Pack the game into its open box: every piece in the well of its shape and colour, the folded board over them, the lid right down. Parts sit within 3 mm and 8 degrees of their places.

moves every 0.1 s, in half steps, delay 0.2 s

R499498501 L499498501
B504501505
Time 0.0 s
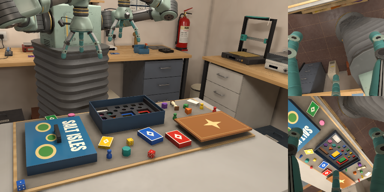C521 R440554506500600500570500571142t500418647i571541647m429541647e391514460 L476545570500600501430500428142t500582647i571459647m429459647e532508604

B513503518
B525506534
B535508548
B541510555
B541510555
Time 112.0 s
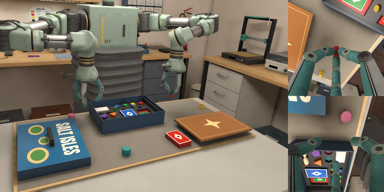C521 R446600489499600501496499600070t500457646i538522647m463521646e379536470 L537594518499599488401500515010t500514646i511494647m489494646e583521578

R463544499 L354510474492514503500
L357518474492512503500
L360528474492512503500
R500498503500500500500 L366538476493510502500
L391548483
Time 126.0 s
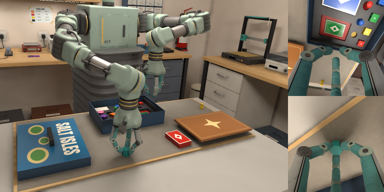C521 R495616430500600500419500559024t500481647i517510647m483510647e436540467 L517594508500600500405500530018t500517647i515492647m485491646e567519555

R494438516501496501500
R487410539501488501500
R478400566503480503500
R466410595506474503500
R458428616507470504500
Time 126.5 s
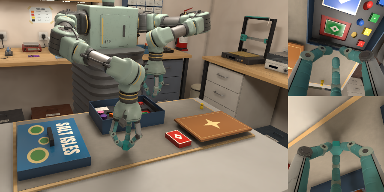C521 R494609432499600500418499557022t500482647i517510647m483510647e434535466 L517594508500600500405500530018t500517647i515492647m485491646e567519555

R452452629509466505500
R451468636509464505500
R451484639510462507500
R450494640510462507500
R450506640510464507500
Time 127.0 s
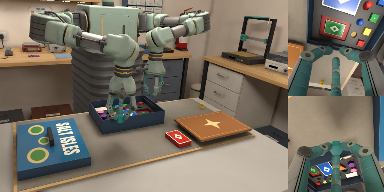C521 R486595454497600503408496538022t500482647i517510647m484510647e419525464 L517594508500600500405500530018t500517647i515492647m485491646e567519555

R451514639507466507500
R452528634506468505500
R456542624506472505500
R466556595504480504500
R478558564
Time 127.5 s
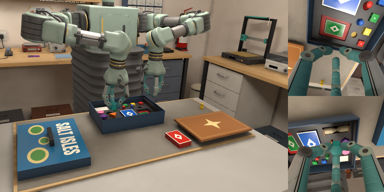C521 R476596481491599507401490514022t500482647i517510647m484510647e414526464 L517594508500600500405500530018t500517647i515492647m485491646e567519555

R488544535
R495524517503498500500
hold
hold
hold
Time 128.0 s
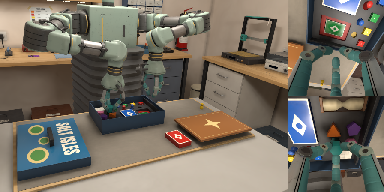C521 R472606494489599508401488505022t500482647i517510647m484510647e415533464 L517594508500600500405500530018t500517647i515492647m485491646e567519555

hold
hold
hold
R500498500
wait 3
R499502504497500497500
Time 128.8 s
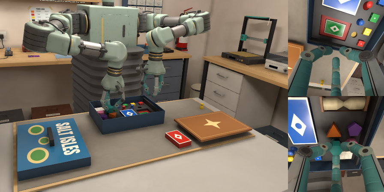C521 R472607494489599509401489504022t500482647i517510647m484510647e415533464 L517594508500600500405500530018t500517647i515492647m485491646e567519555

R497506506495500493500
R496508507
R497508506
R500506503
R501506501
R501508501
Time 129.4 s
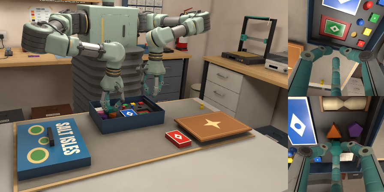C521 R471608495492599507400492505022t500482647i517510647m484510647e413534464 L517594508500600500405500530018t500517647i515492647m485491646e567519555

R501510501
R500508503
R500504503
R500500503499500499500
hold
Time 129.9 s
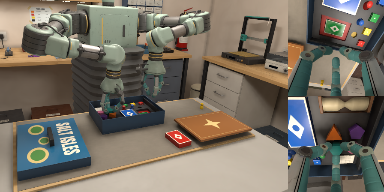C521 R472610494492599507400491505022t500482647i517510647m484510647e414536464 L517594508500600500405500530018t500517647i515492647m485491646e567519555

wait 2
Rt500503499i497498499m503498499
Rt500501500i499500500m501500500
Rt500498500i501501500m499501500
Rt500497500i502501500m498501500
Rt500496500i503502500m496502500
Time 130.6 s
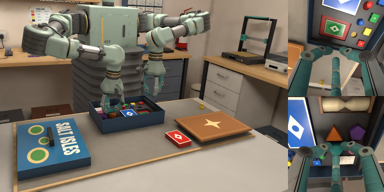C521 R472611494492599506400492505023t500481647i517510647m483510647e413536464 L517594508500600500405500530018t500517647i515492647m485491646e567519555

Rt500495500i504502500m495502500
Ri503502499m497502499
hold
hold
hold
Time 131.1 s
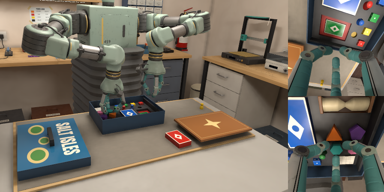C521 R472611494492599506400492505034t500475647i521512647m479513646e413536464 L517594508500600500405500530018t500517647i515492647m485491646e567519555

R500490503
R500478503
R500464503
R500450503497500497500
R499440504494500495500
R499428504490500491500
R499430504489500488500
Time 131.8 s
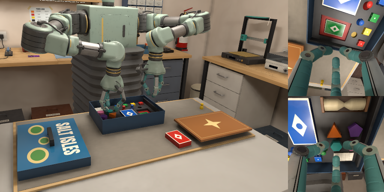C521 R472607494493600506400492505035t500475647i522513646m478513646e413533464 L517594508500600500405500530018t500517647i515492647m485491646e567519555

R499444504
R499462501495500493500
R500480503
hold
hold
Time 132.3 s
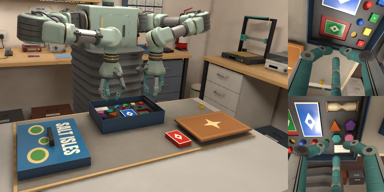C521 R472595495499600500400499505035t500475647i522513646m478513646e410526463 L517594508500600500405500530018t500517647i515492647m485491646e567519555

hold
B501504500
B502514500
B504529500
B506544500
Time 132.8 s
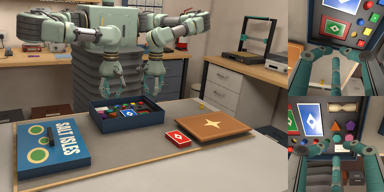C521 R472594495500600500400500505035t500475647i522513646m478513646e410525464 L517594509500600500405500530018t500517647i515492647m485491646e567519556

Rm500499500 B507554501
B508558501
B508557501
B507551500
B506539500
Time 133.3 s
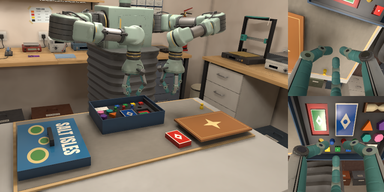C521 R497594507499600500400499504034t500475647i522513646m478512646e432525474 L542595521500600499404500529018t500517647i515492647m485491646e588519567

B504525500
hold
hold
hold
hold
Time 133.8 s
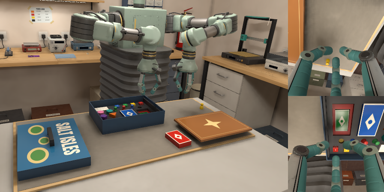C521 R509594514499600500400499505034t500475647i522513646m478512646e446526483 L554594528500600500404500530018t500517647i515492647m485491646e603519574

hold
hold
hold
hold
hold
